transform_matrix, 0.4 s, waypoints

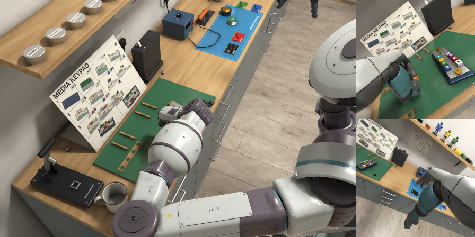R 327 -561 405, 0 0 -100, 100 -9 0, 119, tips 21 -14 152, 30 130 154, 6 130 155. L 628 -12 75, 8 -3 -100, -98 15 -9, 3, tips 24 -40 134, 27 -72 136, 9 -55 82. Camera 262 696 1097, 27 -58 -77, -90 -43 1
right matrix: 0.092 0.996 0.001 0.327 0.996 -0.092 -0.001 -0.561 -0.001 0.001 -1.000 0.405; gripper: 0.119; thumb: 0.021 -0.014 0.152; index: 0.030 0.130 0.154; middle: 0.006 0.130 0.155
left matrix: -0.154 -0.985 0.083 0.628 -0.988 0.152 -0.026 -0.012 0.013 -0.086 -0.996 0.075; gripper: 0.003; thumb: 0.024 -0.040 0.134; index: 0.027 -0.072 0.136; middle: 0.009 -0.055 0.082

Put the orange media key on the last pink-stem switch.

right matrix: 0.091 0.996 0.002 0.327 0.996 -0.091 0.001 -0.561 0.002 0.002 -1.000 0.405
left matrix: 0.384 -0.920 0.082 0.635 -0.923 -0.382 0.040 -0.069 -0.005 -0.091 -0.996 0.074; gripper: 0.000; thumb: 0.024 -0.044 0.132; index: 0.028 -0.069 0.134; middle: 0.009 -0.054 0.082
